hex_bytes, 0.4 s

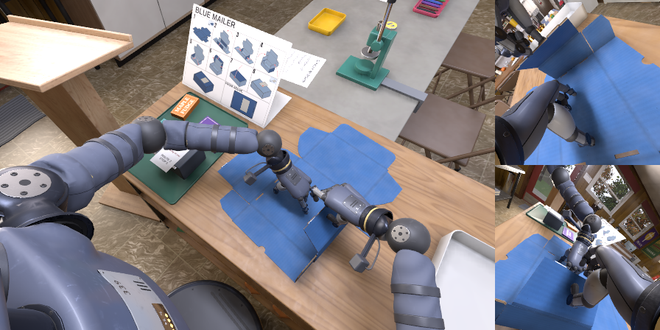R 163 669 280, -23 93 29, -59 -37 71, 25, tips 17 19 106, 16 75 107, 6 44 74, -10 40 66, -22 39 60. L 103 779 350, 1 100 0, -77 1 64, 67, tips 17 10 123, 15 -99 125, 6 -44 74, -10 -40 66, -22 -39 60. Base. Camera 794, -4 85 53, 100 4 0

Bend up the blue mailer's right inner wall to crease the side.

8037F8813800800800BAE7F97F780980080080080080080080080080080080080080080080080080080074D800800800800800800800800800800800800800800800800800800
